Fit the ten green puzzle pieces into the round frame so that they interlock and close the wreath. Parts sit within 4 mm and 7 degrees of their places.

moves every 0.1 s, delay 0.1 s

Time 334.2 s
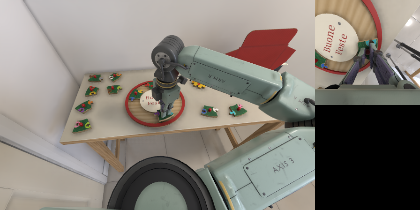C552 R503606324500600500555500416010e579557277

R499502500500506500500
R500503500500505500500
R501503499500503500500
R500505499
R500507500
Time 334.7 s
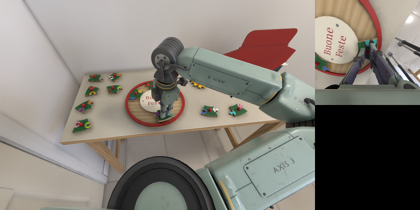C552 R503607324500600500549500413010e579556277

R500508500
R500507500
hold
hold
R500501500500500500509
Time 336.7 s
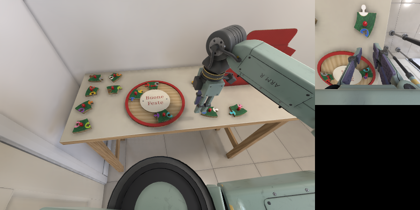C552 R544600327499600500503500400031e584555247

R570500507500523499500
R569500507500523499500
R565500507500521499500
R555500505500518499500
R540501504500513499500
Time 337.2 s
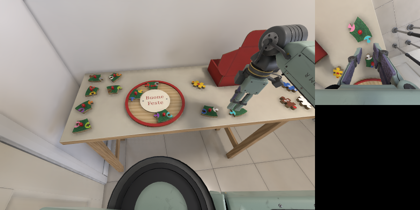C552 R579600330499600500465499406031e584555241

R524505503500508498500
R510509502500504499500
R503508501
R501504501
hold
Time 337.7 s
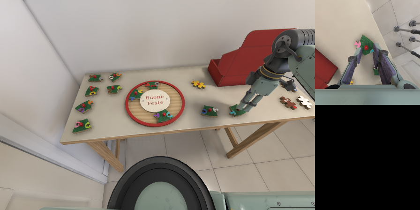C552 R586603331499600500458499409031e585556242

R499501501
hold
hold
R500507502e502508502
R500513504e502509503
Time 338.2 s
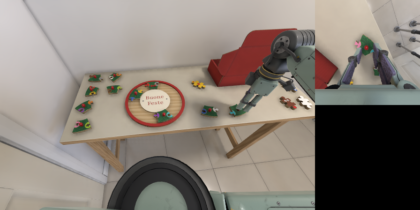C552 R586604331500600500458500409031e585557242

R500516504e502509502
R500514502
R500510500
R500506500500500499479
R500503500
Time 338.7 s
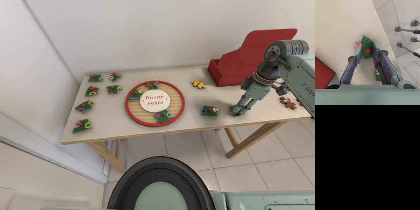C552 R586611332500600500458500409030e586561243

hold
R500501500
hold
hold
R500493500
R499485500500500500497
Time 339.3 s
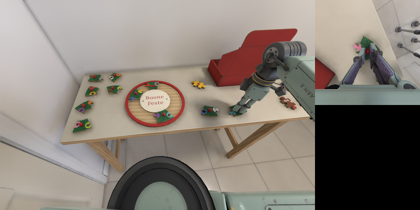C552 R586611332500600500458500409011e586560243

R493476500500498500500
R484473500500496500500
R469479500500493500500
R455490500500489500500
R442498500500486501500
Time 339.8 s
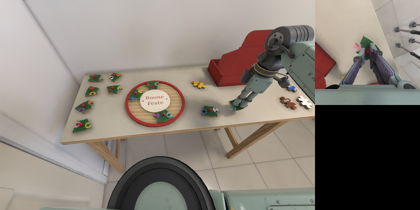C552 R576600332501600500465500406010e584554244

R436500501500485501500
R432500501500484500500e499498521
R433500500500484500500
R431500500500483501500
R432500500499484501500
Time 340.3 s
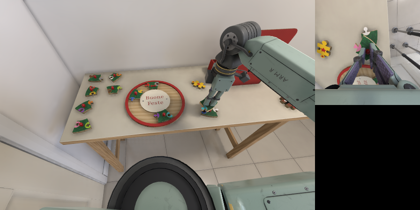C552 R542600332501600500493500400010e583552255

R439500500499486501500
R448501500500487501500e492496533
R463503500500491501500e494501526
R476507501500494501500
R489512501
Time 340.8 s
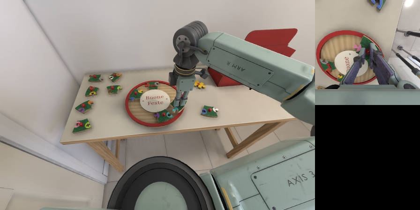C552 R515601332501600500515500401010e579549271

R496514500
R500510500
R501505500
hold
hold
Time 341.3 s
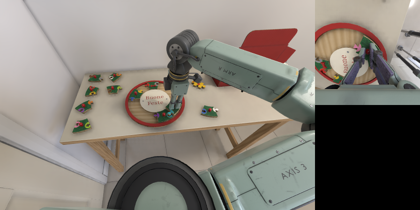C552 R513606333500600500516500401010e580551271

hold
R500502501500501500500
R500504501
R500506500500501500500
R500507500
R500508500
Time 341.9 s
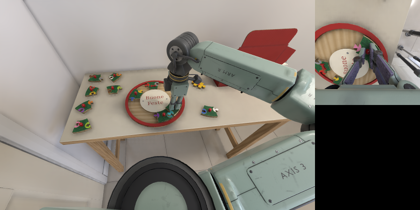C552 R513608333500600500515500401010e580552272

R500507500
R500504500
hold
hold
R500502500500500500509
hold
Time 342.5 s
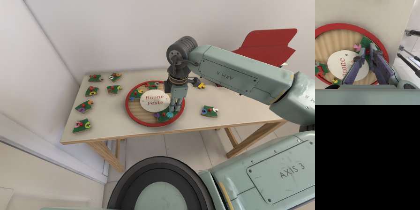C552 R513610333500600500515500401010e580552272

hold
hold
R500497500500500500511
R500491500
R497483500
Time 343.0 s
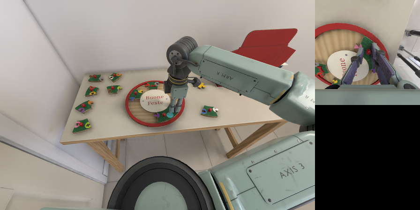C552 R513609333500600500515500401026e580552272

R492477500500499500500
R481478501500496500500
R467488502500494500500
R453496502500492500500
R443499502500490500500e474492546
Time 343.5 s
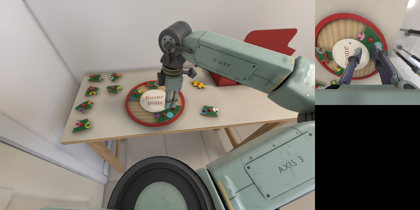C552 R503600333500600500521500402030e574545281

R436500502500489500500
R436500503500489501500
R437500503500489501500e459503552
R436500503500489501500e454512554
R434501503500489501500e449507548
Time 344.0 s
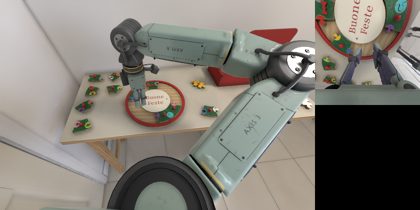C552 R470600335500600500540500408030e553544309

R435500503500489500500e445499539
R435499503501488500500e442497533
R435500503501488501500e441499528
R437500503501489501500e443499522
R438500503500490501500e442501518
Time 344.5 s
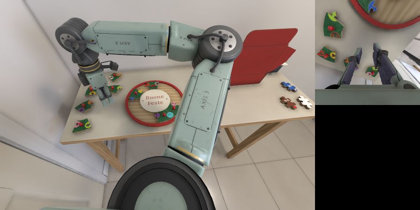C552 R436600336501600500558499419030e521544326

R447500503500491501500e450502512
R459501503501493501500e461504508
R475503502501496501500
R487507501501497501500
R495508501
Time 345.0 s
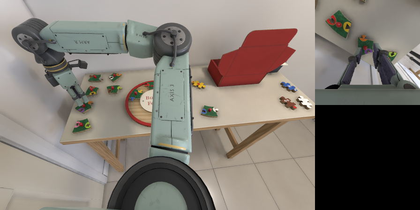C552 R414601337501600500568499427030e503545331

R499505501
R500502501
hold
hold
hold
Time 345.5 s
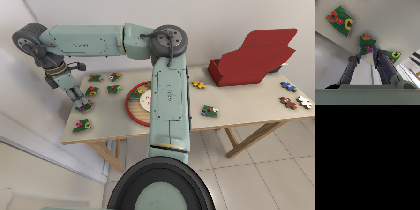C552 R413603337500600500569500427030e503546331

R500507500
R499514501
R499518501
R499515500
R500511500
R500506500500500500479
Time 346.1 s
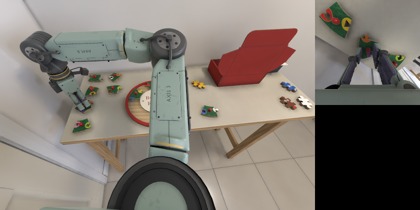C552 R413610337500600500569500427030e503549332

R500503500
R500502500
hold
hold
hold
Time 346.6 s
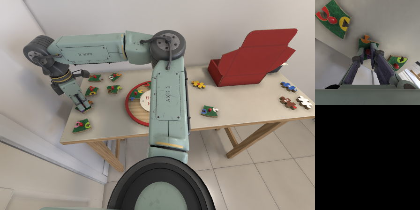C552 R413611337500600500569500427011e503550332

hold
R500500500500500500497
hold
hold
R500493500
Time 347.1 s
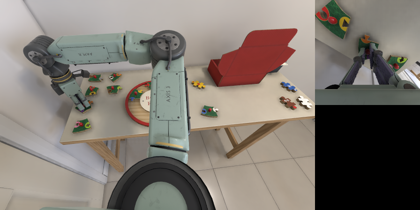C552 R413611337500600500569500427011e503550332

R501485500
R506476499500495500500
R514473497499489500500
R527480495500478500500
R540490492500467500500
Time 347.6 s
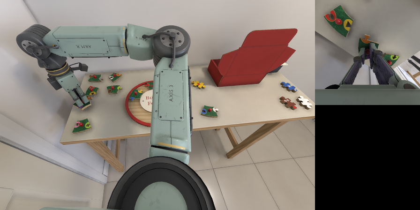C552 R417601336500600500576500435010e509546330

R552497490500458500500e549516495
R557500488499453500500
R559501488499451499500
R559500488500451499500e555514480
R560500488500450499500e557505471
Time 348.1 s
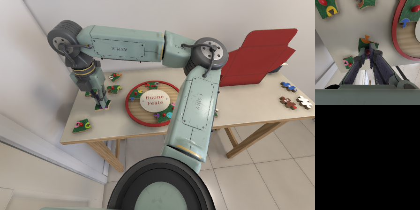C552 R445600331499600500599501510010e537554324

R560501487499450499500e556500464
R561501487499450499500e555498457
R560500488499450499500e553499452
R553500489500455499500e544502454
R546501490499461499500e536501456
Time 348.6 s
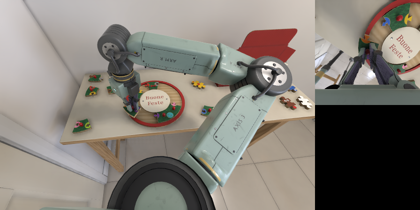C552 R476600324500600501554500584010e565555301

R534504493499472499500e525503467
R521508496499483499500e514507482
R509512499500492500500
R503514500500497500500
R500511500
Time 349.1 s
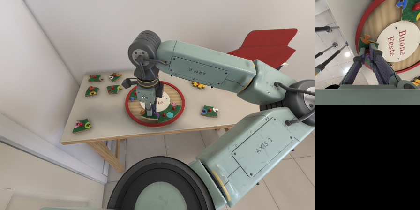C552 R489604322499600500520500598010e573559291

R499506500
hold
hold
hold
R500501500500498500500
R499503500500496500500
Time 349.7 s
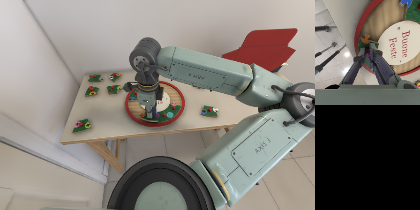C552 R489606322500600500519500598010e573559292

R499506500
R500508500
R500508500
R500507500
hold
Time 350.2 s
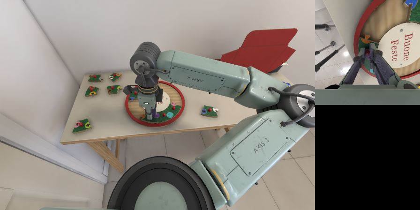C552 R488609322500600500516500599010e573561292

hold
R500501500500500500509
hold
hold
hold
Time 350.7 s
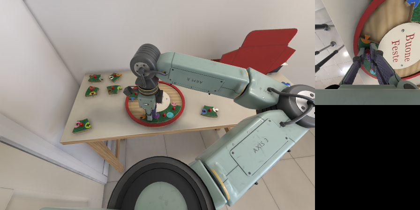C552 R488610322500600500516500599019e573561292

R500500501500500500511
R500495500
R499488500
R495480499500504500500
R488476499500508500500
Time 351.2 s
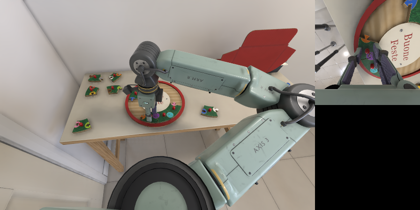C552 R488606322500600500517500599031e572558293

R476482497500517500500
R463492495500526500500
R451498493500535500500
R442499493500541500500e454478540
R438500492500544501500e447497548
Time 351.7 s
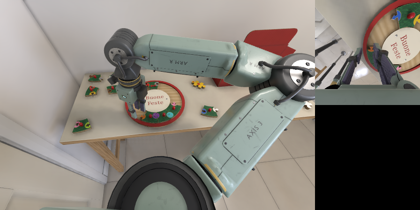C552 R470600319501600500558499581031e555543306

R438501492500544501500e445504546
R437500492500545501500e439504541
R439500492500544501500e439501532
R441500492500543501500e439501525
R445500493501539501500e443503519
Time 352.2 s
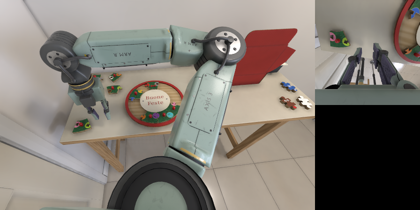C552 R437600315501600500599499515031e524544326

R454500494501533501500e452507515
R467502496500525501500e466503508
R482505498500514501500e482501503
R492508499500506501500
R498507500
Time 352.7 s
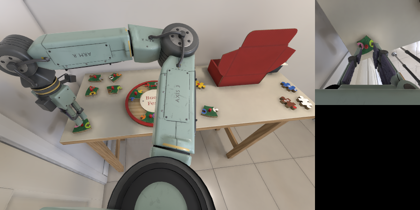C552 R419601313500600500596500471031e508545330

R500504501
hold
hold
hold
R500507500
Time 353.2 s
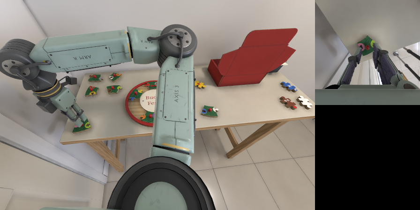C552 R419603313500600500595500470031e508546330

R499514501
R499517501
R499515501
R500510500
R500506500500500500479
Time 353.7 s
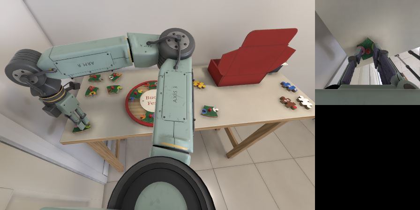C552 R419610313500600500595500470031e507548331

R500503500
R500502500
hold
hold
hold
